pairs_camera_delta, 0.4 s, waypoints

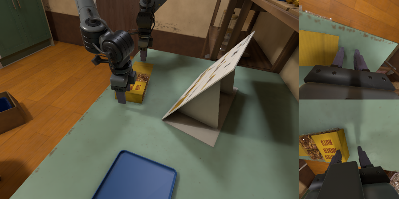R -95 -20 622, -4 61 79, -18 77 -61, 52. L -33 -246 949, -5 64 76, 17 -75 64, 32. Base. Camera 432, 8 -77 -63

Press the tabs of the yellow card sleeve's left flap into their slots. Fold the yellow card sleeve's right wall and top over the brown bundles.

R: position x=-1 y=+3 z=+3 rotation rx=-0.3 ry=+0.0 rz=+0.1 grip=-1 | L: position x=-1 y=+5 z=+4 rotation rx=+0.0 ry=+0.0 rz=+0.1 | base forward=+0 left=+0 turn_left=+0.0
